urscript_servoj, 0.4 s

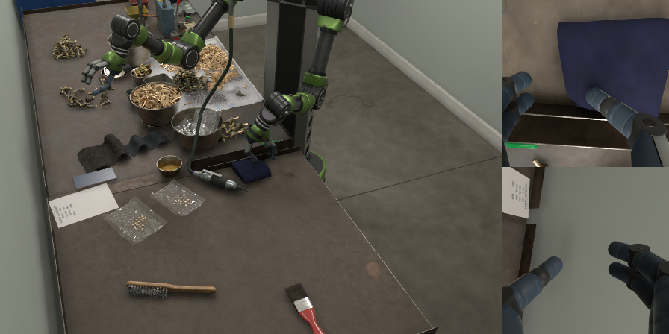R joints 14 52 83 0 -108 0, 827 -409 354, 89 -22 -39, 38 -9 92, 45, tips 0 -32 145, 12 31 146, -12 31 146. L joints -6 19 100 24 -86 146, 603 122 56, 0 0 -100, 71 -71 0, 53, tips 0 9 146, 12 -61 146, -12 -60 146. Torso joints 511. Camera 2031 684 1286, -71 -29 -64, -40 92 2
servoj([0.2465, 0.9125, 1.4456, -0.0018, -1.8857, -0.0033]) # right
rq_move(163) # right
set_thumb([0.000, -0.032, 0.145]) # right
set_index([0.012, 0.031, 0.146]) # right
set_middle([-0.012, 0.031, 0.146]) # right
servoj([-0.1011, 0.3229, 1.7502, 0.4204, -1.5024, 2.5521]) # left
rq_move(148) # left
set_thumb([0.000, 0.009, 0.146]) # left
set_index([0.012, -0.061, 0.146]) # left
set_middle([-0.012, -0.060, 0.146]) # left
set_torso([0.511])

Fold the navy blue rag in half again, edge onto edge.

set_index([0.012, 0.031, 0.147]) # right
set_middle([-0.012, 0.031, 0.147]) # right
servoj([-0.1247, 0.2978, 1.7295, 0.4096, -1.4513, 2.5527]) # left
rq_move(150) # left
set_index([0.012, -0.061, 0.147]) # left
